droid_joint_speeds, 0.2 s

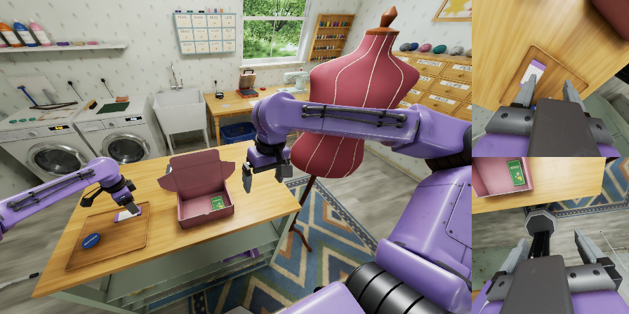R joints 149 57 57 123 -20 -111 93, 369 -210 312, 0 0 -100, 0 -100 0, 94. L joints 106 33 54 72 -43 -82 -13, 601 237 102, 1 -2 -100, -92 -38 0, 55. Torso joints 816. Base. Camera 116 -30 663, 71 -27 -65, -36 -93 0

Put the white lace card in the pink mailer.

[0.00, 0.00, 0.00, 0.00, 0.00, 0.00, 0.00, 0.00, -0.37, -0.08, 0.14, -0.67, 0.00, -0.10, -1.13, 0.41, 0.000, 0.000, 0.000, 0.00]
